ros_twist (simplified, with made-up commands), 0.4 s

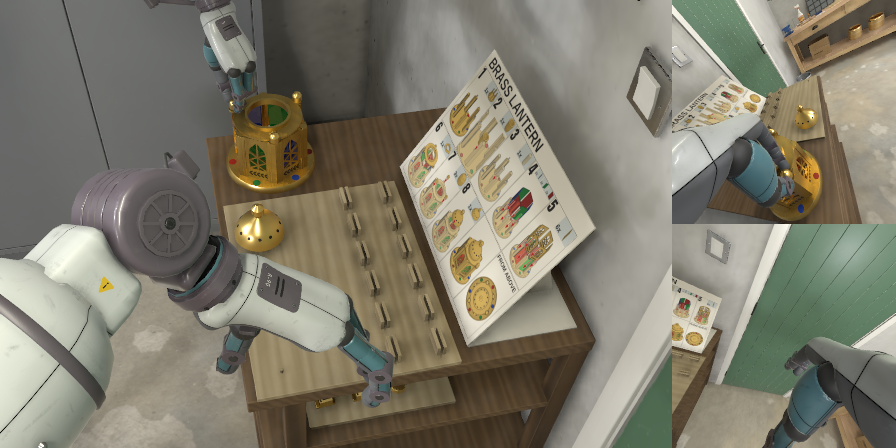R 492 -488 429, 0 -1 -100, 90 -44 0, 119, tips 21 -14 152, 30 130 154, 6 130 155. L 589 267 140, 0 0 -100, -35 94 0, 3, tips 21 -42 153, 24 -74 155, 9 -56 78. Base. Camera 382 -878 1109, 22 62 -75, 95 -32 2

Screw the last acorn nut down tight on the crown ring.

right_twist: {linear: {x: 0.000, y: 0.000, z: 0.000}, angular: {x: 0.00, y: 0.00, z: 0.00}}
right_gripper: {position: 0.119}
right_thumb: {thumb_x: 0.000, thumb_y: 0.000, thumb_z: 0.000}
right_index: {index_x: 0.000, index_y: 0.000, index_z: 0.000}
right_middle: {middle_x: 0.000, middle_y: 0.000, middle_z: 0.000}
left_twist: {linear: {x: 0.001, y: -0.004, z: -0.002}, angular: {x: 0.01, y: 0.00, z: -1.51}}
left_gripper: {position: 0.000}
left_thumb: {thumb_x: 0.000, thumb_y: 0.000, thumb_z: 0.000}
left_index: {index_x: 0.000, index_y: 0.000, index_z: 0.000}
left_middle: {middle_x: 0.000, middle_y: 0.000, middle_z: 0.000}
cmd_vel: {linear: {x: 0.000, y: 0.000}, angular: {z: 0.000}}
